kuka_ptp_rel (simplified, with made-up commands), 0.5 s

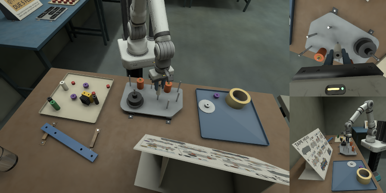R joints -3 18 116 0 45 -6, 512 21 146, 1 0 -100, 15 -99 0, 25. Torso joints 585. Base. Camera 980 -186 721, -59 16 -79, 24 97 2

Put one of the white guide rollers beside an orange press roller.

PTP_REL {A1 -0.01, A2 4.49, A3 2.03, A4 0.02, A5 -6.53, A6 -0.02}
GRIP(0.0)
